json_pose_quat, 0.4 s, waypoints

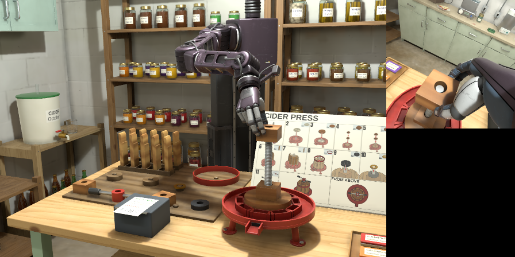R 678 -261 283, 23 28 -93, 76 -64 -1, 50, tips 13 9 105, 20 71 105, 5 71 105, -8 34 48, -18 34 43. Base. Camera 1653 -746 526, -94 28 -22, 29 96 -2
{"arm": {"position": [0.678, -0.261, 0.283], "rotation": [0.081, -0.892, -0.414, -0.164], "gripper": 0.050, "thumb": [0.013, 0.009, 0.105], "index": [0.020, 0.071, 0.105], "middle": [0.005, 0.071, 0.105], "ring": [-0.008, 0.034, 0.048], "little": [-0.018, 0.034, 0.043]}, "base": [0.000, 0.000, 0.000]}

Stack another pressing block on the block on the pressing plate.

{"arm": {"position": [0.677, -0.261, 0.208], "rotation": [0.080, -0.892, -0.414, -0.164], "gripper": 0.035, "thumb": [0.017, 0.048, 0.092], "index": [0.019, 0.050, 0.102], "middle": [0.004, 0.050, 0.099], "ring": [-0.008, 0.034, 0.047]}}
